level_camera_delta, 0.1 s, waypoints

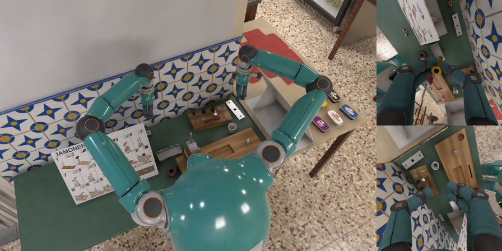R 225 989 872, -1 100 0, 3 0 -100, 28, tips 0 -23 145, 12 22 146, -12 22 146. L -177 1001 770, -2 100 -5, 7 5 100, 6, tips 0 11 144, 12 -11 146, -12 -12 146. Base. Camera 1336, -1 82 57, 100 1 0

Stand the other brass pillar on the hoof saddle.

R500500500500500500499t500500500i500500500m500500500 L581485464501499499494t500487494i500509496m500511495 B500500500
